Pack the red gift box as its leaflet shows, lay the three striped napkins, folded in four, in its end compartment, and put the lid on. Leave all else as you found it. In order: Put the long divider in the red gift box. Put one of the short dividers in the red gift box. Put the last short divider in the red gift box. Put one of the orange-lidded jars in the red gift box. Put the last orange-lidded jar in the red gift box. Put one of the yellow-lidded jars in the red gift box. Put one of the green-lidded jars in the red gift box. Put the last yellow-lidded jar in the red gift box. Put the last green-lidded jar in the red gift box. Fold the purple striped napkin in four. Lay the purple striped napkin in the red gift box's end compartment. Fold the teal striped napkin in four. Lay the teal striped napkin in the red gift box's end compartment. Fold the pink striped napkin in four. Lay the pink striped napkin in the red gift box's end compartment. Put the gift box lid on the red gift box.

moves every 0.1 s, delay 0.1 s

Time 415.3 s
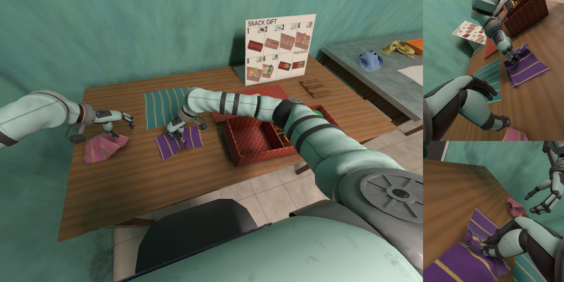C559 R473628330500600500404500470000t512530606i520540605m503543606e565577321 L428611325500600500433500426046t513490605i518431606m503431605e379555244 E483552

R501489499
R501492499
R501495499
hold
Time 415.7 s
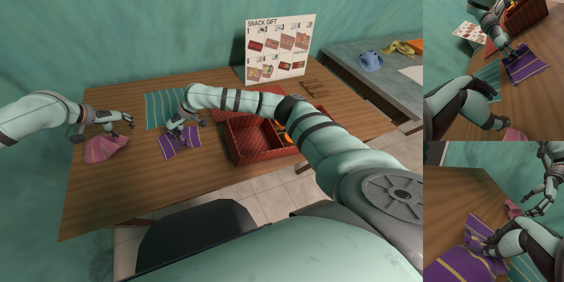C559 R473624330500600500404500470000t512530606i520540605m503543606e566575322 L428611325500600500433500426046t513490605i518431606m503431605e379555244 E483552

hold
hold
R500494500
R500490500
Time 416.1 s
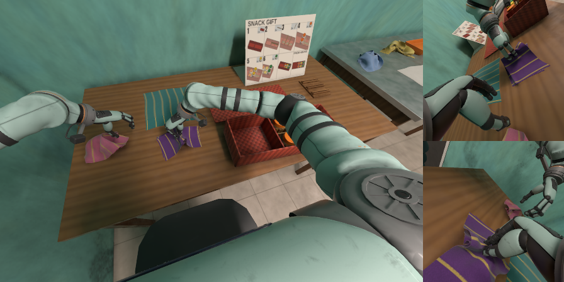C559 R473624330500600500404500470000t512530606i520540605m503543606e566575322 L428611325500600500433500426046t513490605i518431606m503431605e379555244 E483552

R501488499
R501486499
R501484499
R501482499
